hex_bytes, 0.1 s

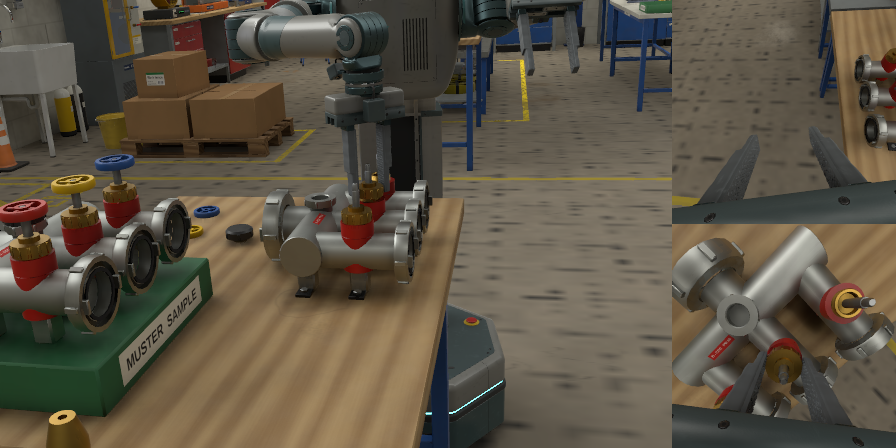R 34 369 1235, 0 100 0, 91 0 41, 48. L 390 202 1384, -2 79 -61, -100 0 4, 70. Base. Camera 513, -2 33 94, 100 6 0

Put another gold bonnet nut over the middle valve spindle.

8047FB8018007FEA7DACD80080080080080080074A800800800
